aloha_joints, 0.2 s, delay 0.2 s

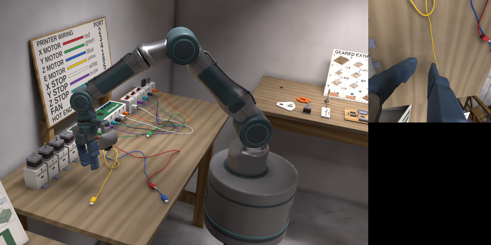R joints -26 38 89 7 60 -52, 534 282 924, -17 4 -99, -95 27 17, 30. Torso joints 143. Base. Camera -115 1342 1701, 26 -86 -43, -94 -33 7
[-0.462, 0.664, 1.551, 0.130, 1.055, -0.905, 0.33, 0.143, 0.000, 0.000, 0.000]

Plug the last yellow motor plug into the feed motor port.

[-0.574, 0.678, 1.529, 0.096, 1.072, -1.072, 0.36, 0.143, 0.000, 0.000, 0.000]
